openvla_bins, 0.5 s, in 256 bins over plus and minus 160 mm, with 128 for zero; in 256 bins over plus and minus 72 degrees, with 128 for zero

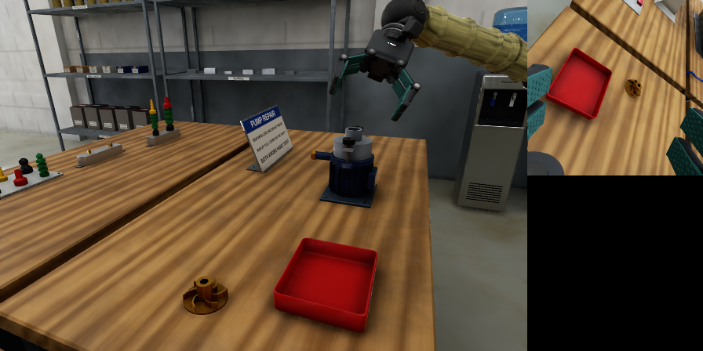R 185 -137 610, -45 81 -37, -89 -42 15, 112. Camera 390, -3 -93 -36

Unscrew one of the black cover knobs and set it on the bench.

112 133 117 128 125 127 255
